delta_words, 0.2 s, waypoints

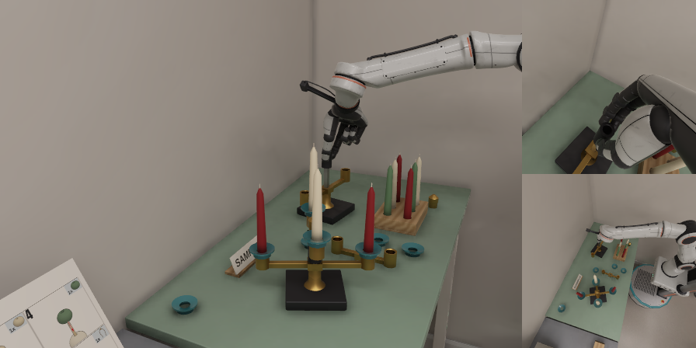R 184 433 1340, -24 96 12, 39 -2 92, 21, tips 21 43 176, 33 86 178, 9 85 178, -15 61 79, -31 59 72. Base. Camera 627, -1 34 94, 100 3 0

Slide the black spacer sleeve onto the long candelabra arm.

R down 27 close 15t501512497i499494498m500493497r500501500l501500500
